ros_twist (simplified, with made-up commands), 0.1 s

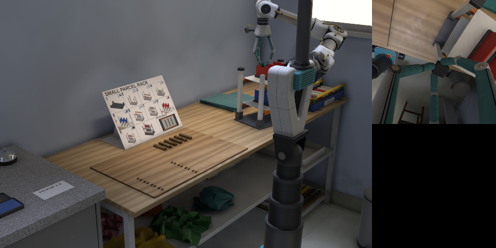R 427 -471 359, 0 0 -100, -24 -97 0, 17, tips 0 -3 199, 19 10 199, -17 10 200. Base. Camera -790 1627 945, 59 -72 -36, -78 -63 0

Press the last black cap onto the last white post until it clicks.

twist: {linear: {x: 0.000, y: 0.001, z: -0.055}, angular: {x: 0.00, y: 0.00, z: 0.00}}
gripper: {position: 0.002}
thumb: {thumb_x: 0.000, thumb_y: 0.000, thumb_z: 0.000}
index: {index_x: 0.000, index_y: 0.000, index_z: 0.000}
middle: {middle_x: 0.000, middle_y: 0.000, middle_z: 0.000}
cmd_vel: {linear: {x: 0.000, y: 0.000}, angular: {z: 0.00}}
